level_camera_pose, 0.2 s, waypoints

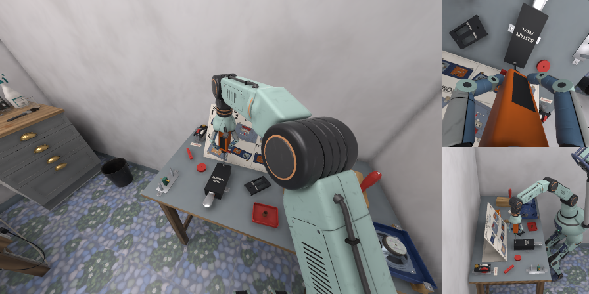R 13 421 497, 0 100 0, -88 0 47, 43, tips 0 -29 145, 27 16 145, -25 14 145. Base. Camera 617, 0 66 75, 100 0 0
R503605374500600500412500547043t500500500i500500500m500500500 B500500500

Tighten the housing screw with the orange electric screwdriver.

R503607374500600500412500547028t500520492i472485485m524487488
